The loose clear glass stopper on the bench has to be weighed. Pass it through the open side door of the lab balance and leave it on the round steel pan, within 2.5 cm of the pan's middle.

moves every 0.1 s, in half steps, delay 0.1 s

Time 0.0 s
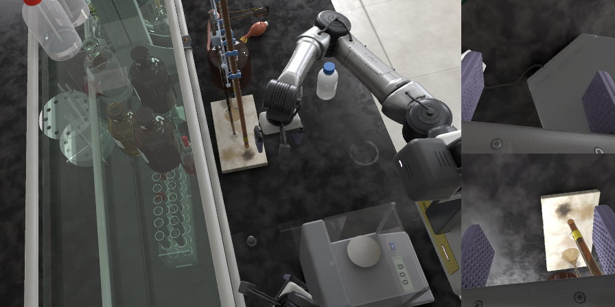C561 R500774402492599487403489476094e540753477 L494770299477591533560487579094e562684245

hold
R500496500 L500496500
R500488500e500488500 L500488500e500488500
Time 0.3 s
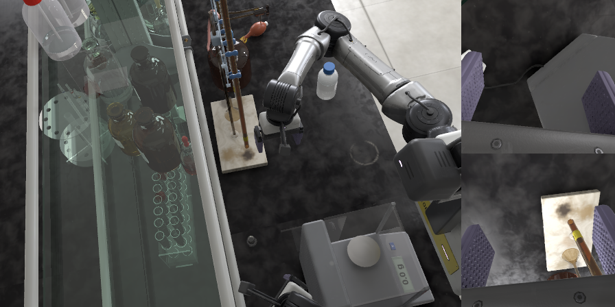C561 R500773402492599487403489476094e540753477 L494770299477592533560487579094e562684245

R500474500e500472500 L500474500e500472500
R500462500e500462500 L500462500e500462500
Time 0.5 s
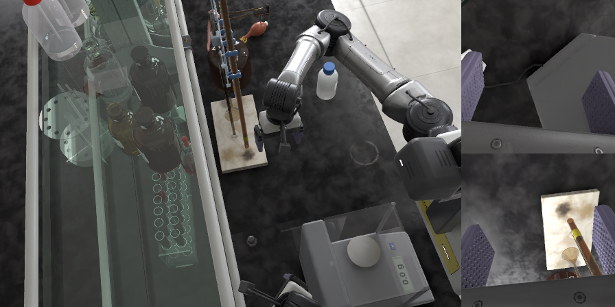C561 R500770402492599487403489476094e540750477 L494767299477591533560487579094e562681245

R500454500e498458500 L500454500e502458500
R500448500e498456498 L500448500e504456498
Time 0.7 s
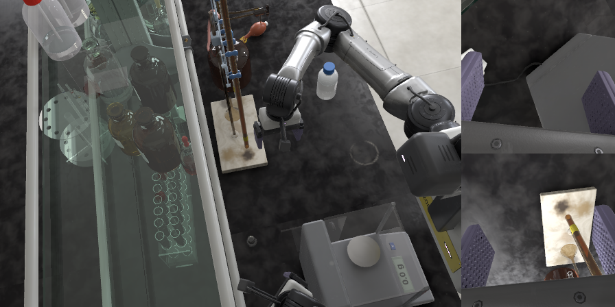C561 R500765402492599487403489476094e540746476 L494762299477591533560487579094e563677245

R500452500e498456500 L500452500e502458498
R500460500e500460500 L498460500e500460500
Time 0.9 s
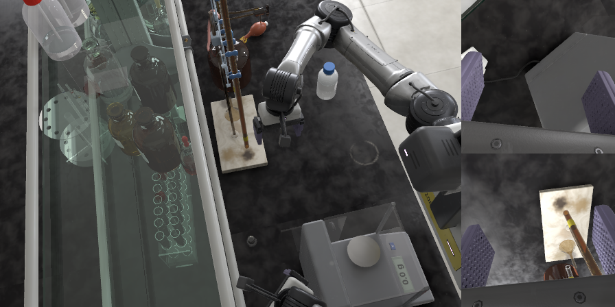C561 R500760402492599487403489476094e540741476 L494757299477591533560487579094e563672244

R500462500e500462500 L500462500e500460500
R500462500e500460500 L500462500e498460500
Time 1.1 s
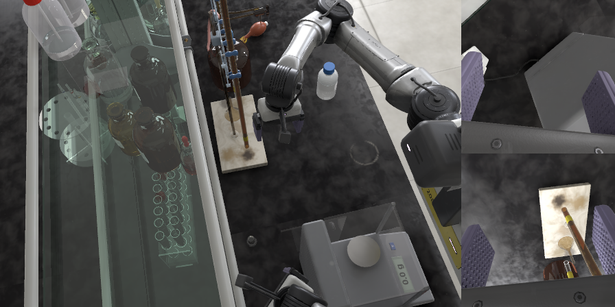C561 R500756402492599487403489476094e540737476 L494752299477591533560487579094e563668245

R500458500e500458500 L500458500e500458500
R500458500e500458500 L500458500e500458500
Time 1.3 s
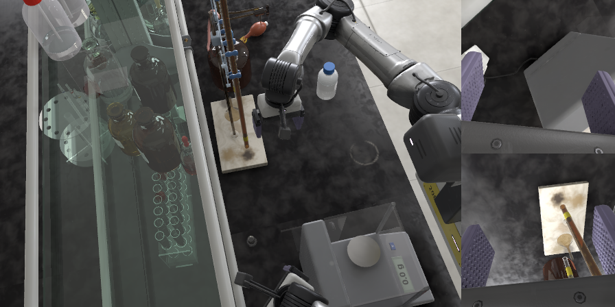C561 R500751402492599487403489476094e540732476 L494748299477591533560487579094e563663245

R500458500e500458500 L500460500e500458500
R500462500e500458500 L500462500e498460500
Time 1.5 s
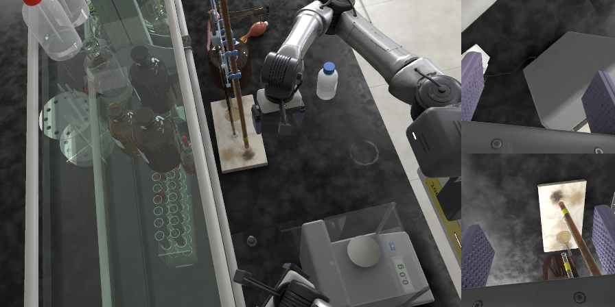C561 R500746402492599487403489476094e540727476 L494743299477591533560487579094e563658245

R500462500e500460500 L500462500e498460500
R500460500e500458500 L500458500e500458500
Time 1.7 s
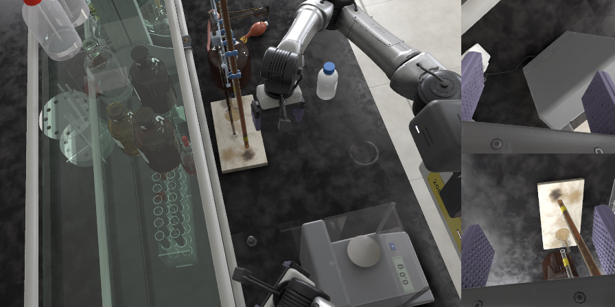C561 R500742402492599487403489476094e540723476 L494739299477591533560487579094e563654244

R500456500e500458500 L500456500e500458500
R500460500e500458500 L500460500e500458502
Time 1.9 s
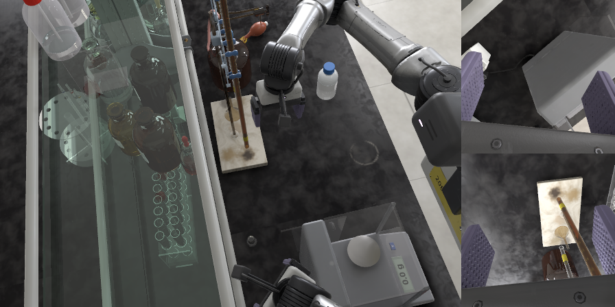C561 R500737402492599487403489476094e540718476 L494734299477592533560487579094e563649244

R500472500e502462502 L500472500e494462502
R500484500e504476502 L500484500e494476502
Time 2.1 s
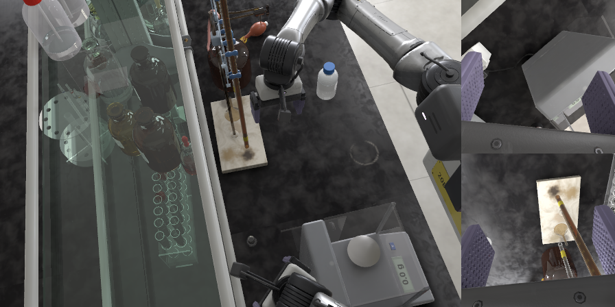C561 R500734402492599487403489476094e540714476 L494731299477591533560487579094e562645245

hold
hold
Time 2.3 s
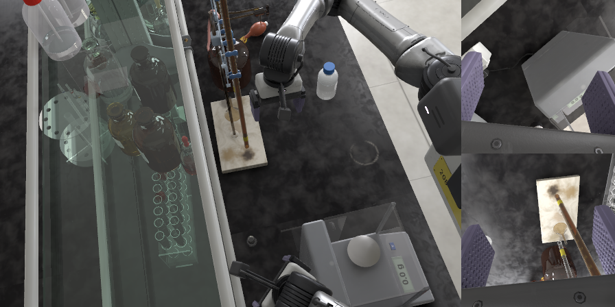C561 R500733402492599487403489476094e541713477 L494730299477592533560487579094e562644245

hold
hold
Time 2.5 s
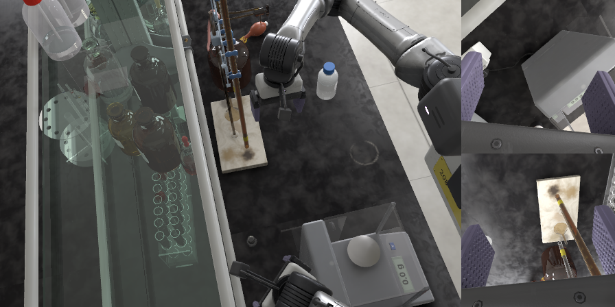C561 R500733402492599486403489476094e541713477 L494730299477592533560487579094e562644245

hold
R495520490496506502500
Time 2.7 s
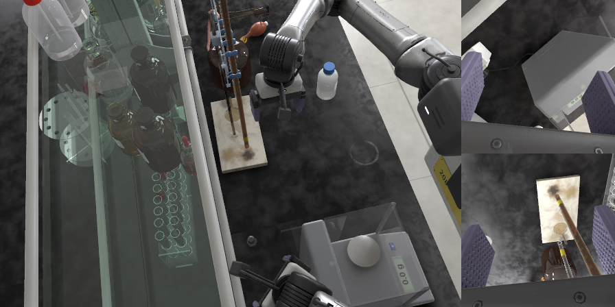C561 R500733402492599486403489476094e540713477 L494730299477591533560487579094e562644245

R490542479492512503500
R487566467488518505500
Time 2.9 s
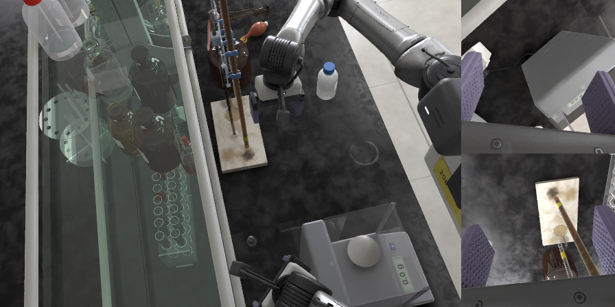C561 R499738400490598484403487481094e540715477 L494730299477591533560487579094e562644245

R483582461483522507500
R481592456480524504500
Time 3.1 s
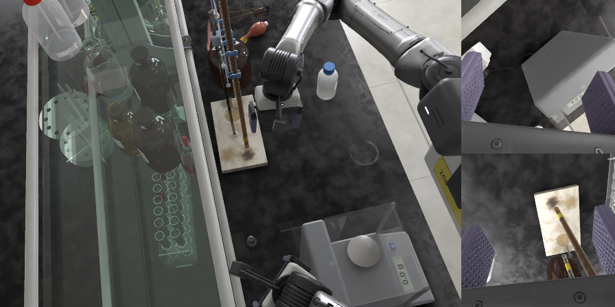C561 R497747396487597479402484490094e540718476 L494730299477591533560487579094e562644245

R481596454478524504500
R481596454480524504500 L500500500
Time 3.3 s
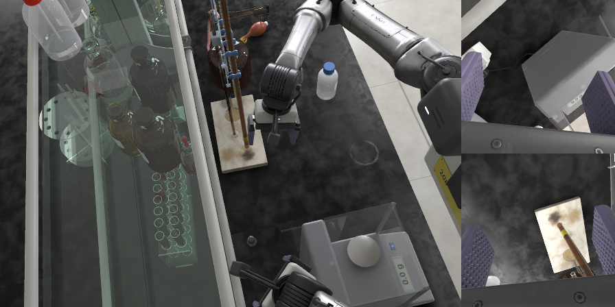C561 R495757391483595473402483500094e540722476 L494730299477591533560487579094e562644245

R481596454480524504500
R481598454478524504500e491544485
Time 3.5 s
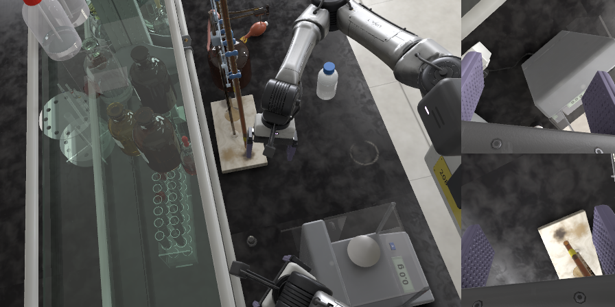C561 R493768386479592468402482510094e539727474 L494730299477592533560487579094e562644245

R481596454478524502500e489548481
R480596452476524502500e488552477
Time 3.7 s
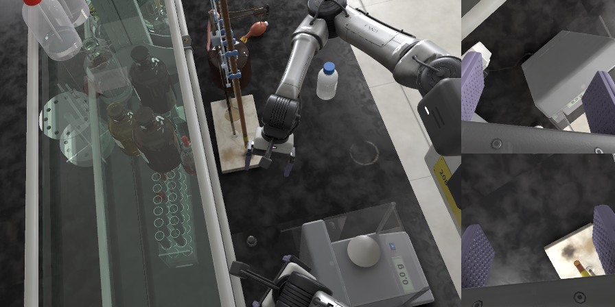C561 R491778381475589462404482521094e537732472 L494730299477592533560487579094e562644245

R480596452476524502500
R480594452476522500500
